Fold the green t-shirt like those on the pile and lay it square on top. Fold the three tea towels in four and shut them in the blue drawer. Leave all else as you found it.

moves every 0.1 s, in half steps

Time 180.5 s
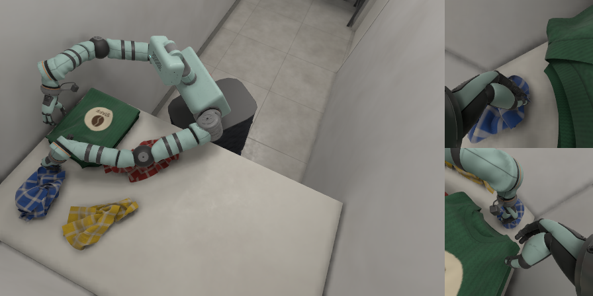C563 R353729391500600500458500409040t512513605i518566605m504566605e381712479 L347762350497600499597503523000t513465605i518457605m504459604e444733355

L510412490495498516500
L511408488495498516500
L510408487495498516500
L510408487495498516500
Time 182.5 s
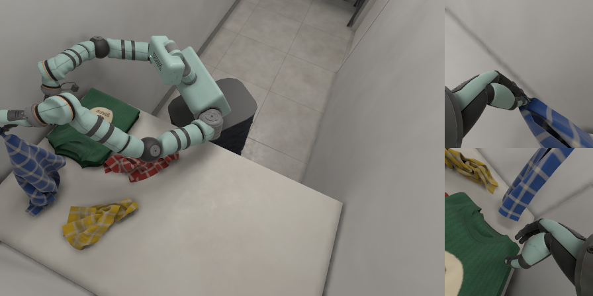C563 R354728391500600500458500409040t512513605i518566605m504566605e381711479 L358663340433571479568570521000t513465605i517458605m504460604e456699348

L523412497492498526500e509470508
L523412497490498525500e510468510
L524412498490498525500
L527412502492498526500
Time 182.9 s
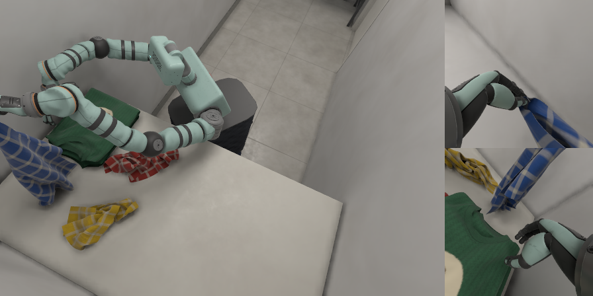C563 R354728391500600500458500409040t512513605i518566605m504566605e381711479 L362644338422557474554582517000t513465605i517458605m504460604e459692350

L529416503492496526500
L530414504490496525500
L528418504491498523500
L523436504494498518500
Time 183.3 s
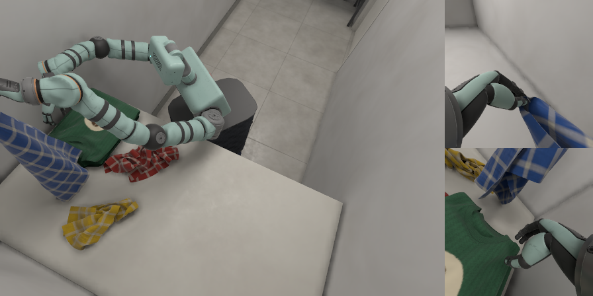C563 R354729391500600500458500409040t512513605i518566605m504566605e381712479 L368625338414540470538592513000t513465605i517458605m504460604e461685354

L517458503495498513500
L510480503
L504494500
hold
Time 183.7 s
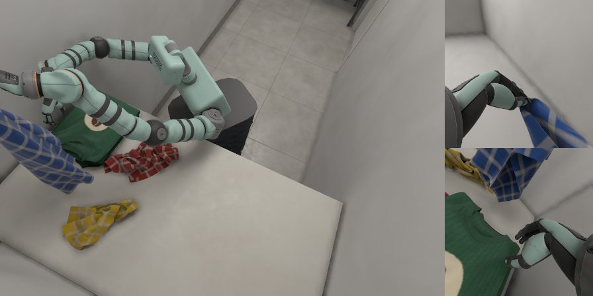C563 R354729391500600500458500409040t512513605i518566605m504566605e381712479 L369619338412535468533594511000t513465605i517458605m504460604e461683355

hold
hold
hold
hold
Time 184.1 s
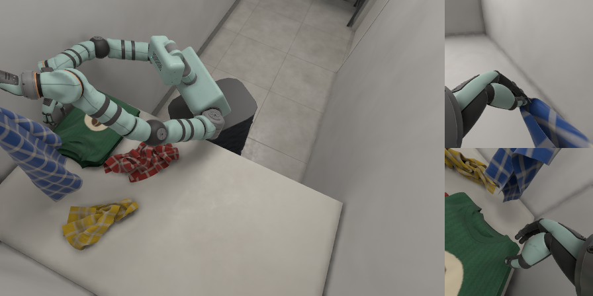C563 R354728391500600500458500409040t512513605i518566605m504566605e381712479 L369619339412535468533594511000t513465605i517458605m504460604e461683355

hold
hold
hold
hold
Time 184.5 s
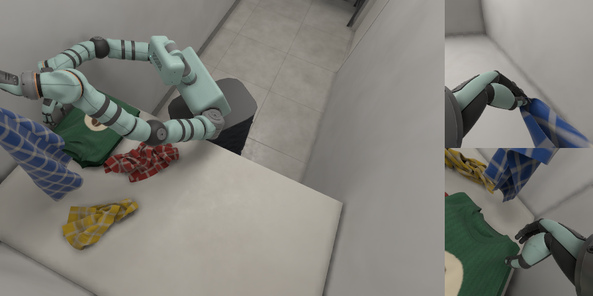C563 R354729391500600500458500409040t512513605i518566605m504566605e381712479 L369619338412535468533594511000t513465605i517458605m504460604e461683355

hold
hold
hold
hold
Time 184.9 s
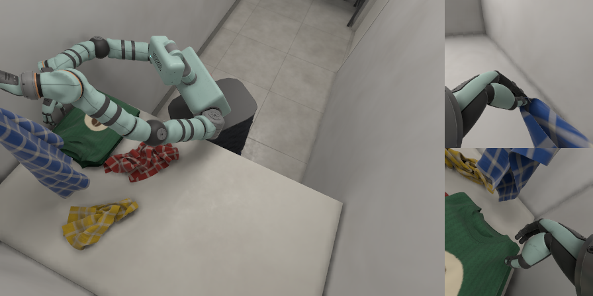C563 R354729391500600500458500409040t512513605i518566605m504566605e381712479 L369619338412535468533594511000t513465605i517458605m504460604e461683355

hold
hold
hold
hold
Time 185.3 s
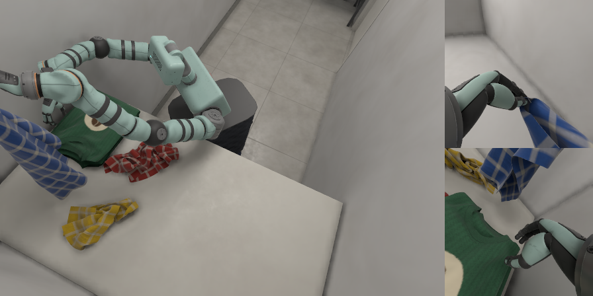C563 R354729391500600500458500409040t512513605i518566605m504566605e381712479 L369619338412535468533594511000t513465605i517458605m504460604e461683355

hold
hold
hold
hold
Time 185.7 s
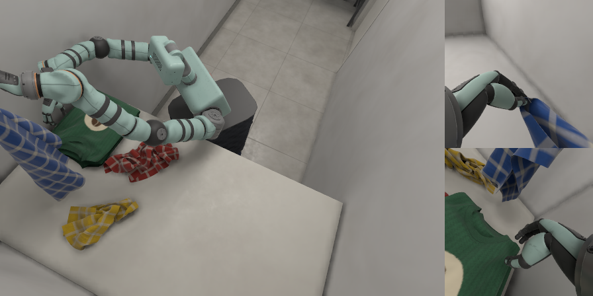C563 R354729391500600500458500409040t512513605i518566605m504566605e381712479 L369619338412535468533594511000t513465605i517458605m504460604e461683355

hold
hold
hold
hold
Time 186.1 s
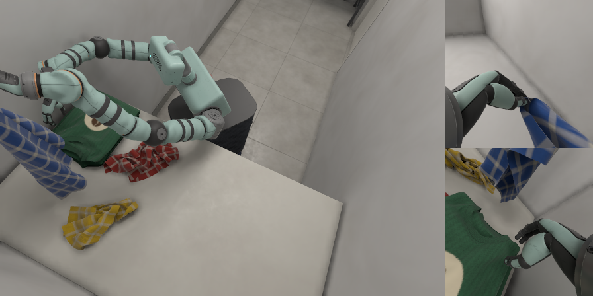C563 R354729391500600500458500409040t512513605i518566605m504566605e381712479 L369619338412535468533594511000t513465605i517458605m504460604e461683355

hold
hold
hold
hold
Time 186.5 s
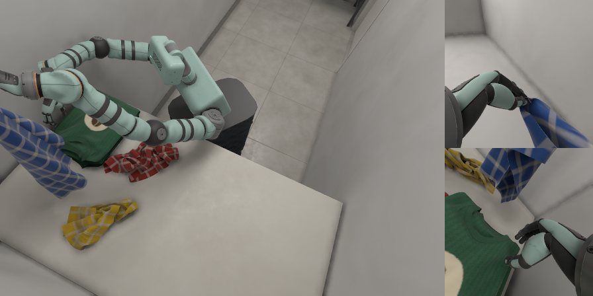C563 R354729391500600500458500409040t512513605i518566605m504566605e381712479 L369619338412535468533594511000t513465605i517458605m504460604e461683355

hold
hold
hold
hold
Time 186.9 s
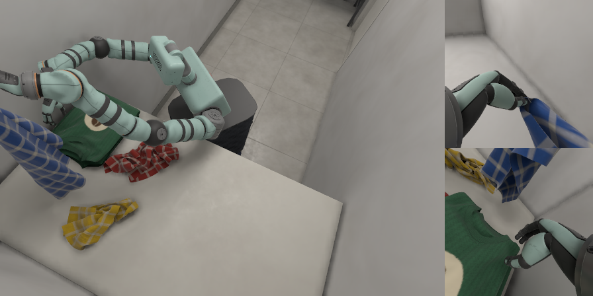C563 R354729391500600500458500409040t512513605i518566605m504566605e381712479 L369619338412535468533594511000t513465605i517458605m504460604e461683355

hold
hold
hold
hold
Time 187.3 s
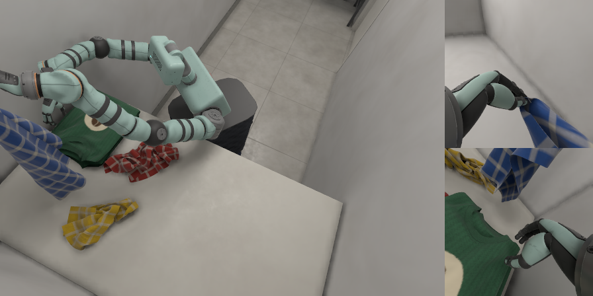C563 R354729391500600500458500409040t512513605i518566605m504566605e381712479 L369619338412535468533594511000t513465605i517458605m504460604e461683355

hold
hold
hold
hold
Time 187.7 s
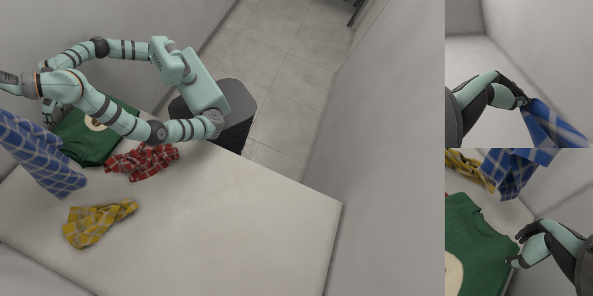C563 R354729391500600500458500409040t512513605i518566605m504566605e381712479 L369619338412535468533594511000t513465605i517458605m504460604e461683355

hold
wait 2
R503484502e505498491 L509484505e496494507
R507464504499500502500e510484490 L514464508499500502500e496478519
R509448505e518468489 L517448510e498460527
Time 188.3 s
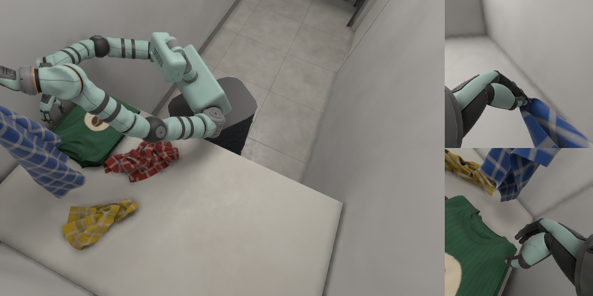C563 R354723392499600499458499409040t512513605i518566605m504566605e382709479 L370614339411534469532594511000t513465605i517458605m504460604e461680357

R507446504e522464482 L512448507499500502500e501452535
R503450502e523466481 L502452504e503444543
R498468499e519478479 L493470496e500450539
R495484497e518486480 L490484494503500499500e499466522
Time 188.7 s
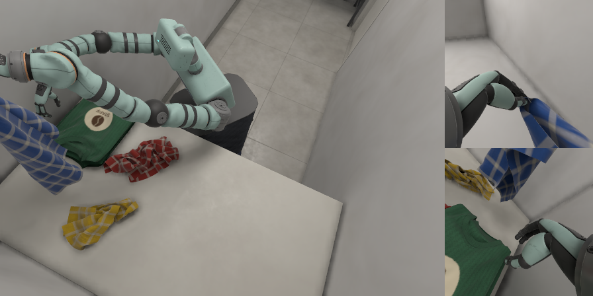C563 R354714392499600500459499409040t512513605i518566605m504566605e386701476 L371604339411534469532594511000t513465605i517458605m504460604e463669365

R498500496501500498500e514498483 L490502494e493492505
R501504498e507504488 Le492504498
hold
hold
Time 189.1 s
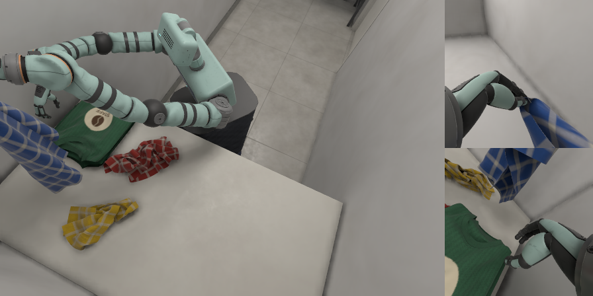C563 R354715391500600500459500409040t512513605i518566605m504566605e388701475 L369606338411534469532594512000t513465605i517458605m504460604e462668365

hold
hold
hold
hold
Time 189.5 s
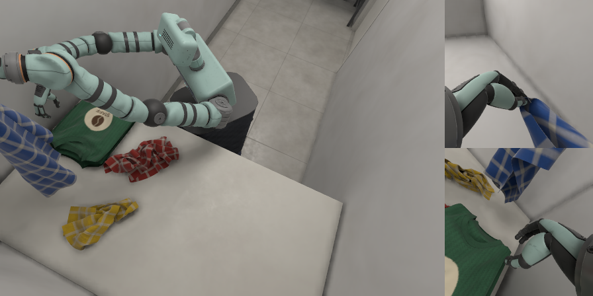C563 R354715391500600500459500409040t512513605i518566605m504566605e388701475 L369605339411534469532594512000t513465605i517458605m504460604e462668365

hold
hold
L505498503
B494499502
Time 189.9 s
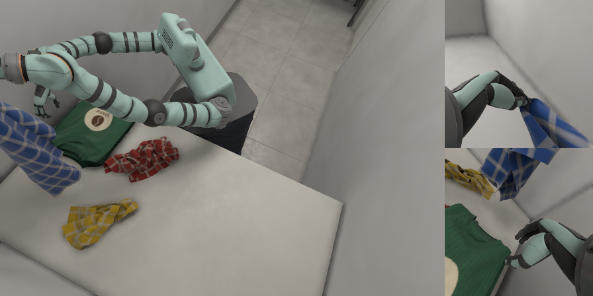C563 R354715391500600500459500409040t512513605i518566605m504566605e388701475 L369605338411534469532594512000t513465605i517458605m504460604e462668365

B484498505
B473497509
B463496513
B453495516
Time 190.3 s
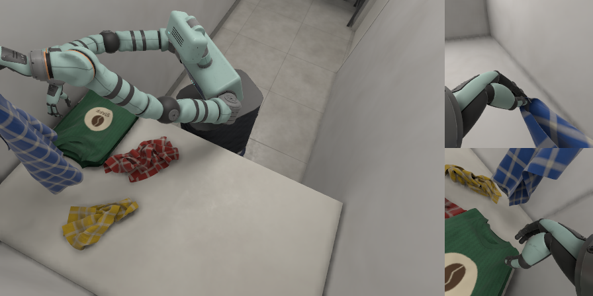C563 R367715394500600500462500408040t512513605i518566605m504566605e396701478 L384605342412534466532594513000t513465605i517458605m504460604e473668370

L512498507500500500500 B446494519
B440494521
B437493522
B436492522
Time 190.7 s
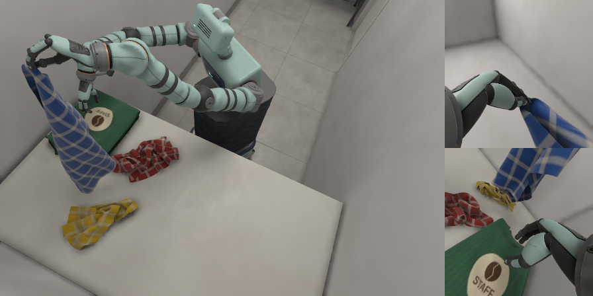C563 R394715401500600500468500405040t512513605i518566605m504566605e416701486 L414605350415535460531594515000t513465605i517458605m504460604e500668383

B436492522
B438493521
B443494519
B449495517
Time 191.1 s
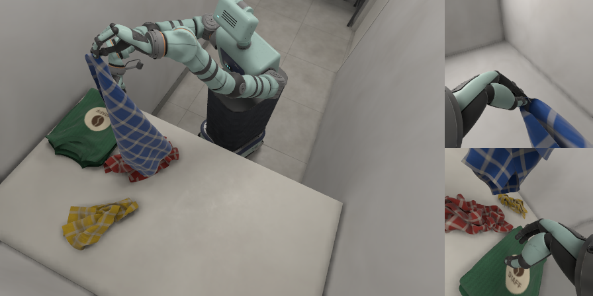C563 R419714410500600500474500404040t512513605i518566605m504566605e437701496 L443605361417534455530594517000t513465605i517458605m504460604e526668399

B457496515
B467496512
L497500498 B478497508
B489499504
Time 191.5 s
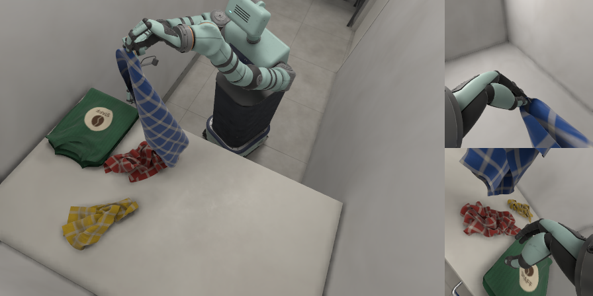C563 R431714414500600500477500403040t512513605i518566605m504566605e448701502 L457605366419534453530594518000t513465605i517458605m504460604e541668409

hold
hold
hold
hold
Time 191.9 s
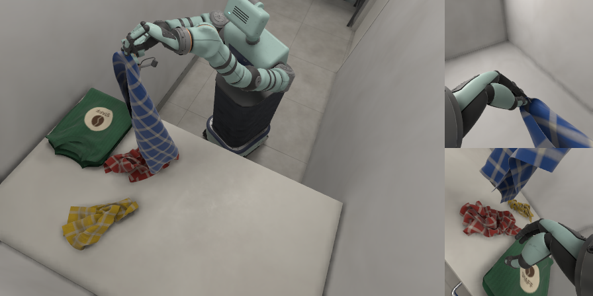C563 R431715413500600500477500403040t512513605i518566605m504566605e449701502 L455606364419535453530594518000t513465605i517458605m504460604e542668409

hold
hold
hold
hold
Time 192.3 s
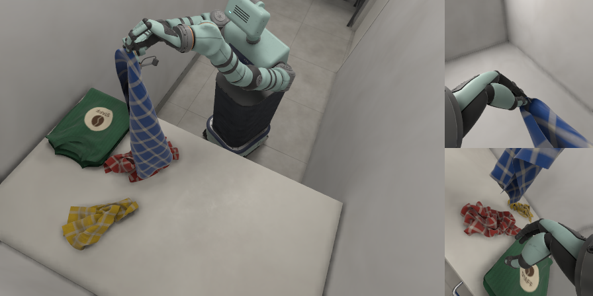C563 R431715414500600500477500403040t512513605i518566605m504566605e449701502 L456605365419535453530594518000t513465605i517458605m504460604e542668409

hold
hold
hold
hold
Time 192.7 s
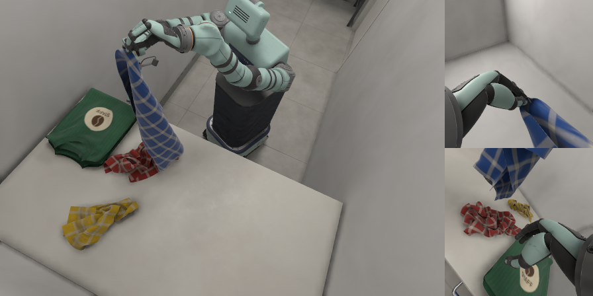C563 R431715414500600500477500403040t512513605i518566605m504566605e449701502 L456605365419534453530594518000t513465605i517458605m504460604e542668409

hold
L503500502
hold
hold
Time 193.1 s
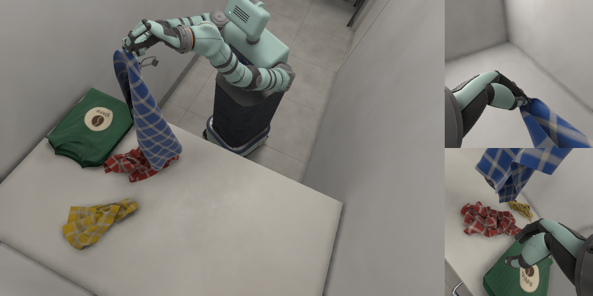C563 R431715414500600500477500403040t512513605i518566605m504566605e449701502 L456605365419535453530594518000t513465605i517458605m504460604e542668409

hold
hold
hold
hold
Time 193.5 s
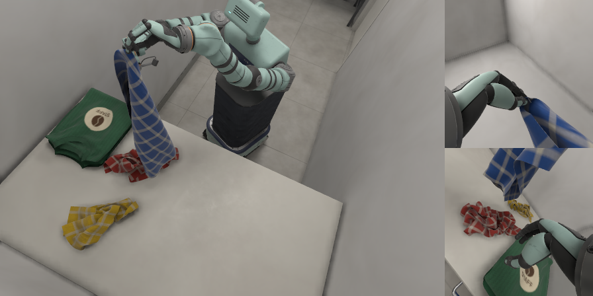C563 R431715414500600500477500403040t512513605i518566605m504566605e449701502 L456605365419535453530594518000t513465605i517458605m504460604e542668409

hold
hold
hold
R503508523495502501500t500502500
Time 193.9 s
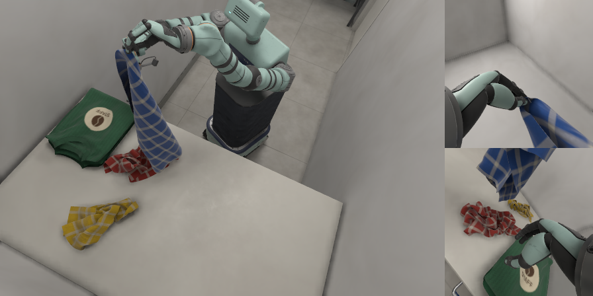C563 R431715414500600499477499403040t512513605i518566605m504566605e449701502 L456605365419535453530594518000t513465605i517458605m504460604e542668409

R502520545491506504500t501507499i500497500m500499500
R501530563486508504500t500502500i500498500m500498500
R502538573484508504500t500505500i500497500
R501546574484508504500t500498500i500499500
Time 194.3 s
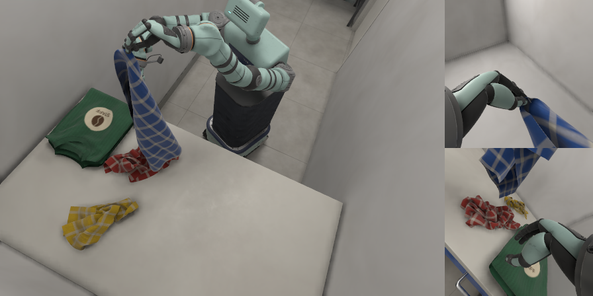C563 R431723428496599488471488405033t513518604i518563605m504564605e441709520 L456605365419535453530594518000t513465605i517458605m504460604e542668409

R500552572484510504500
R499556566484510504500
R496560560481510505500
R494566554480508507500
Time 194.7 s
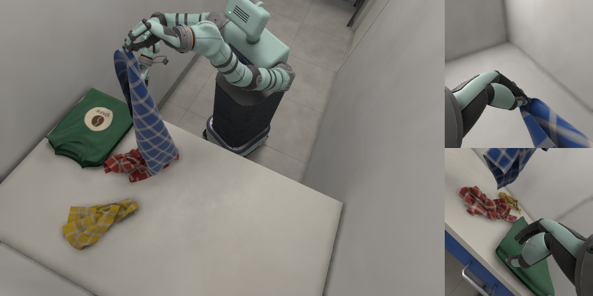C563 R430736441490596475465473410035t513515604i518563605m504564605e439720542 L456605365419535453530594518000t513465605i517458605m504460604e542668409

R492570551479504509500
R492572546477504508500
R492574542477504508500
R491576536478502510500
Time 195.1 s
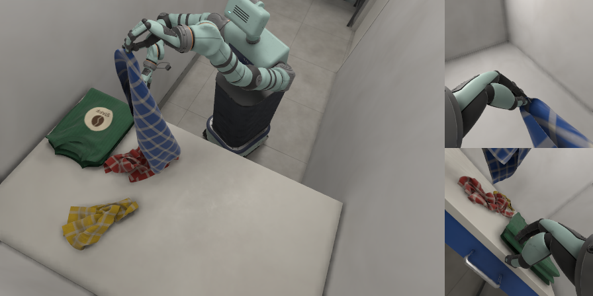C563 R427753450483589459465455418036t513515604i518563605m504564605e444733559 L456605365419535453530594518000t513465605i517458605m504460604e542668409

R490578533480502511500
R490580529481504510500
R490578525482504508500
R493560517484502507500
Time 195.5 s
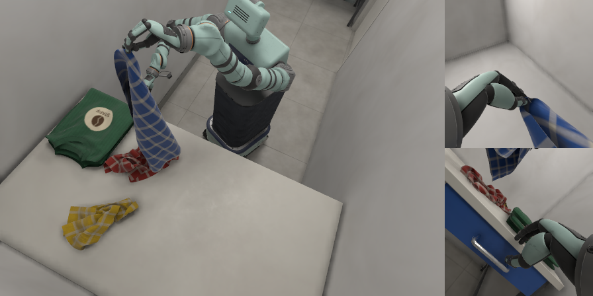C563 R425770456476581447467441426036t513515604i518563605m504564605e454749569 L456605365419535453530594518000t513465605i517458605m504460604e542668409

R496538507490502506500
R499516502
R502504501
R502498501500500500500
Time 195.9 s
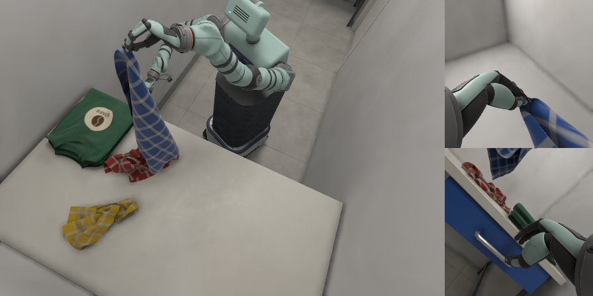C563 R424774456474579444467439428036t513515604i518563605m504564605e458755570 L456605365419535453530594518000t513465605i517458605m504460604e542668409

hold
hold
hold
hold
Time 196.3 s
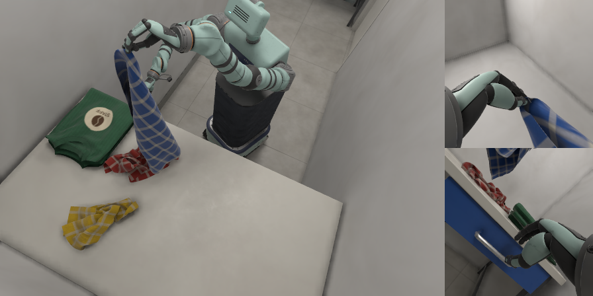C563 R424774456474579444467439428036t513515604i518563605m504564605e458755570 L456605365419535453530594518000t513465605i517458605m504460604e542668409

R503494499
R504494498
hold
hold
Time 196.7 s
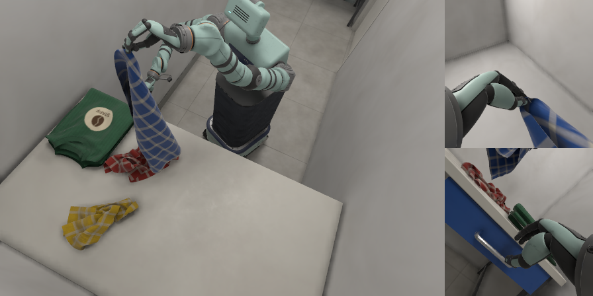C563 R424773456474579444467439428036t513515604i518563605m504564605e458755569 L456605365419535453530594518000t513465605i517458605m504460604e542668409

R502496501
hold
hold
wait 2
R501498498
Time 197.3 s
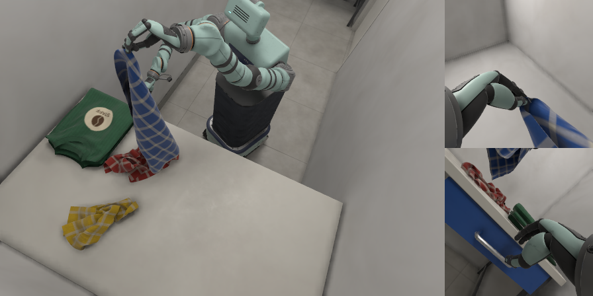C563 R424773456474579444467439428036t513515604i518563605m504564605e458755569 L456605365419535453530594518000t513465605i517458605m504460604e542668409

R499508490
R496520479
R492530470
R489538463
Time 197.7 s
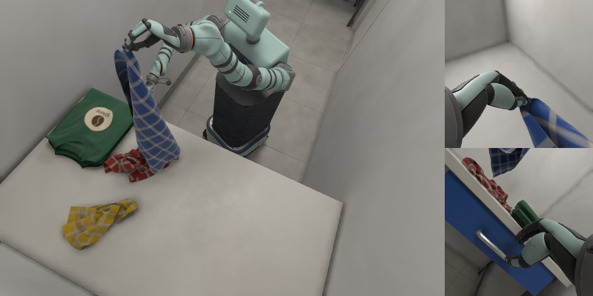C563 R422778452474579444467439428036t513515604i518563605m504564605e458758565 L456605365419535453530594518000t513465605i517458605m504460604e542668409

R488542461
R489540463
R491530472
R497518482
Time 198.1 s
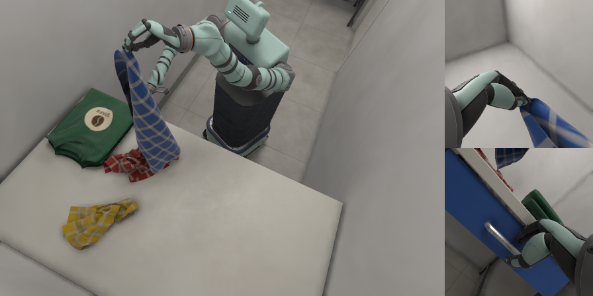C563 R419788444475579444467439428036t513515604i518563605m504564605e459763556 L456605365419535453530594518000t513465605i517458605m504460604e542668409

R501506491
hold
hold
hold
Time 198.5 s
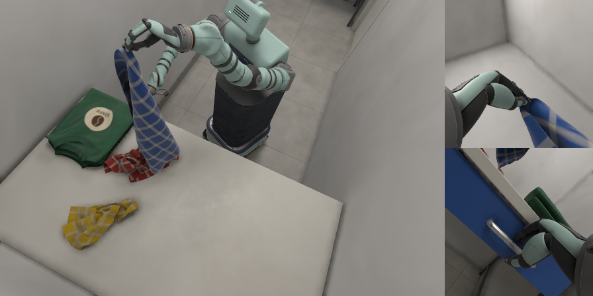C563 R419789443474579444467438428035t513515604i518563605m504563605e459764555 L456605365419535453530594518000t513465605i517458605m504460604e542668409

Rm500502500
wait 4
Rt500502500i500497500m500499500
Rt500505500i500495500m500496500
Rm500496500
Rt500504500i500495500m500496500
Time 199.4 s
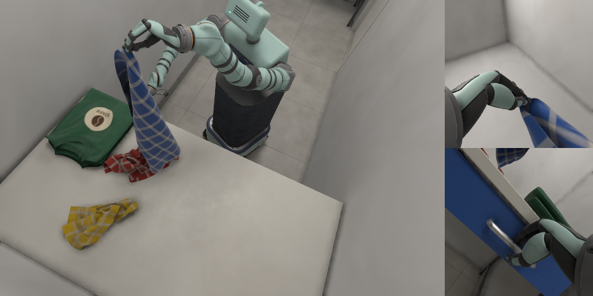C563 R419789443474579444467438428027t513519604i518559605m504559605e459764554 L456605365419535453530594518000t513465605i517458605m504460604e542668409

R502496501t500504500i500495500m500496500
Ri500495500m500496500
Rt500504500i500495500m500496500
Rt500504500i500495500m500496500
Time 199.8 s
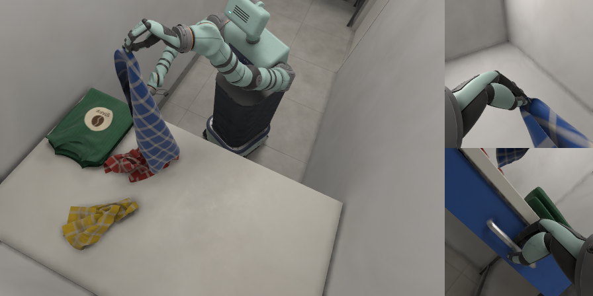C563 R419789443474579444467439428018t513523604i518553605m504555605e459764554 L456605365419535453530594518000t513465605i517458605m504460604e542668409

Rt500504500i500495500m500496500
Rt500504500i500495500m500495500
Rt500504500i500495500m500495500
Rt500504500i500495500m500495500
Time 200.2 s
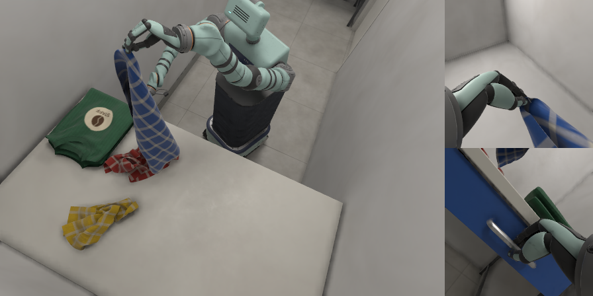C563 R419789443474579444467439428009t513527605i518547606m504549605e459764554 L456605365419535453530594518000t513465605i517458605m504460604e542668409

Rt500499500i500494500m500495500
Ri500499500m500495500
Rt500502500i500497499m500500499
Rt501517495i499488495m500497498
